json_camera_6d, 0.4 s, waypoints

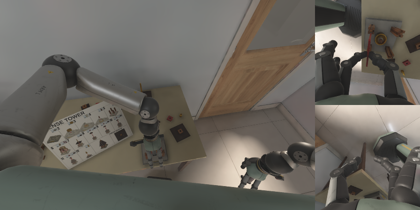R 437 340 658, -1 57 82, -37 76 -53, 30, tips 0 -25 145, 23 101 131, 0 23 146, -23 100 131. L -18 225 658, 6 64 76, -16 -75 64, 0, tips 0 10 144, 23 -78 145, 0 -5 146, -23 -80 145. Base. Camera 848, 0 -57 -82
{"right": {"position": [0.437, 0.340, 0.658], "rotation": [0.931, 0.303, -0.204, -0.365, 0.762, -0.534], "gripper": 0.030, "thumb": [0.000, -0.025, 0.145], "index": [0.023, 0.101, 0.131], "middle": [0.000, 0.023, 0.146], "ring": [-0.023, 0.100, 0.131]}, "left": {"position": [-0.018, 0.225, 0.658], "rotation": [-0.986, 0.160, -0.057, -0.158, -0.750, 0.643], "gripper": 0.000, "thumb": [0.000, 0.010, 0.144], "index": [0.023, -0.078, 0.145], "middle": [0.000, -0.005, 0.146], "ring": [-0.023, -0.080, 0.145]}, "base": [0.000, 0.000, 0.000]}

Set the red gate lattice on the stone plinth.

{"right": {"position": [0.438, 0.340, 0.658], "rotation": [0.934, 0.295, -0.201, -0.357, 0.763, -0.539], "gripper": 0.030, "thumb": [0.000, -0.024, 0.145], "index": [0.023, 0.103, 0.129], "middle": [0.000, 0.023, 0.146], "ring": [-0.023, 0.103, 0.128]}, "left": {"position": [-0.018, 0.236, 0.675], "rotation": [-0.985, 0.159, -0.059, -0.160, -0.750, 0.642], "gripper": 0.000, "thumb": [0.000, -0.008, 0.134], "index": [0.023, -0.077, 0.145], "middle": [0.000, 0.024, 0.127], "ring": [-0.023, -0.080, 0.145]}, "base": [0.000, 0.000, 0.000]}
